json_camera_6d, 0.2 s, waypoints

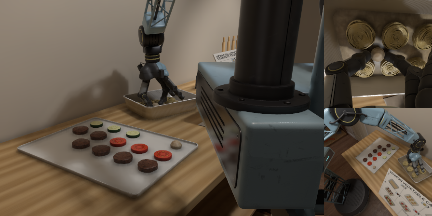R -28 -21 1251, 5 93 36, 81 -25 53, 29, tips 0 -28 176, 30 117 164, 0 25 178, -30 117 164. Camera 398, 2 -95 -31
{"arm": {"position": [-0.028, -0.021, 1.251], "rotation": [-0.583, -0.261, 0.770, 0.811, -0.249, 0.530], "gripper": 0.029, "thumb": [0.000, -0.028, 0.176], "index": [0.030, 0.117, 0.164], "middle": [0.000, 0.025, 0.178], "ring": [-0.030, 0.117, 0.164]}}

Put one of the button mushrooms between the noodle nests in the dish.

{"arm": {"position": [-0.027, -0.020, 1.251], "rotation": [-0.583, -0.261, 0.769, 0.811, -0.249, 0.530], "gripper": 0.028, "thumb": [0.000, -0.028, 0.176], "index": [0.030, 0.117, 0.164], "middle": [0.000, 0.025, 0.178], "ring": [-0.030, 0.118, 0.163]}}
